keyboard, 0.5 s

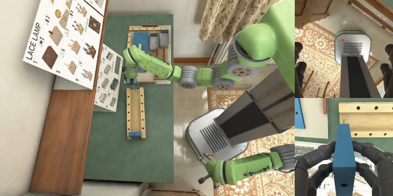R -179 1000 479, -20 98 -1, 7 0 -100, 15, tips 19 -15 146, 18 16 146, -18 16 146, -18 -16 146. L 223 991 -25, 0 100 0, -46 0 89, 126, tips 18 74 147, 18 -74 147, -18 -74 147, -18 74 147. Base. Camera 1213, -8 94 33, 100 8 0

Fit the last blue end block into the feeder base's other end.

R> f8 w1 x15
